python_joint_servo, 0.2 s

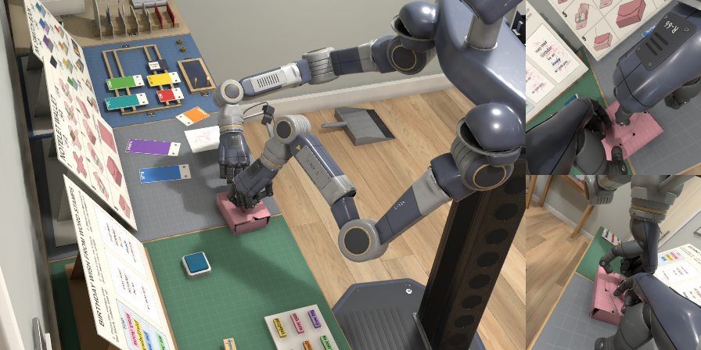R joints 44 59 -77 68 105 -73 -77, 513 -118 838, 0 24 -97, 0 97 24, 50, tips 15 3 124, 15 92 125, 6 43 75, -10 40 66, -21 39 60. L joints -5 47 -53 82 11 -100 66, 493 -46 848, -15 -3 -99, -97 -18 15, 20, tips 17 -23 107, 16 -72 109, 6 -43 74, -10 -40 66, -21 -39 60. Torso joints 545. Base. Camera 744 1200 2055, -16 -73 -66, -98 17 5
right.servo_j([0.761, 1.024, -1.336, 1.192, 1.833, -1.281, -1.336])
right.gripper.move(0.050)
right.move_thumb(0.015, 0.003, 0.124)
right.move_index(0.015, 0.092, 0.125)
right.move_middle(0.006, 0.043, 0.075)
right.move_ring(-0.010, 0.040, 0.066)
right.move_little(-0.021, 0.039, 0.060)
left.servo_j([-0.094, 0.824, -0.918, 1.435, 0.194, -1.747, 1.146])
left.gripper.move(0.020)
left.move_thumb(0.017, -0.023, 0.107)
left.move_index(0.016, -0.072, 0.109)
left.move_middle(0.006, -0.043, 0.074)
left.move_ring(-0.010, -0.040, 0.066)
left.move_little(-0.021, -0.039, 0.060)
torso.move(0.545)
base.move(0.000, 0.000, 0.000)

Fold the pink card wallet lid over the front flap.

right.servo_j([0.760, 1.023, -1.338, 1.191, 1.829, -1.280, -1.335])
right.gripper.move(0.049)
right.move_thumb(0.016, 0.003, 0.124)
right.move_index(0.015, 0.090, 0.126)
right.move_middle(0.006, 0.043, 0.074)
left.servo_j([-0.054, 0.820, -0.989, 1.477, 0.103, -1.738, 1.206])
left.gripper.move(0.019)
left.move_index(0.016, -0.071, 0.108)
left.move_ring(-0.010, -0.040, 0.067)
